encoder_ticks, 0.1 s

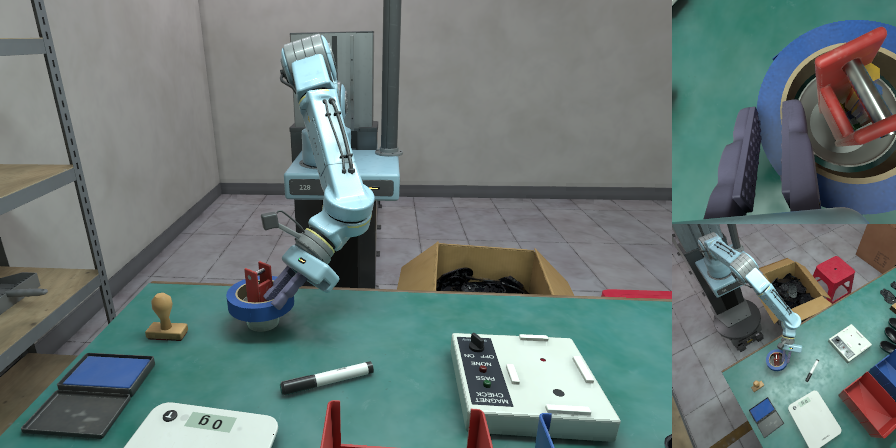R joints -1 67 17 75 -115 62 -68, 774 0 70, 55 -59 -60, -74 -68 -1, 15. Torso joints 520. Base. Camera 1418 179 459, -92 -11 -37, -11 99 -2
2032,2810,2237,2906,744,2753,1278,15,520,0,0,2048

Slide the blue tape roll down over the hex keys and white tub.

2044,2806,2244,2931,706,2730,1358,0,520,0,0,2048
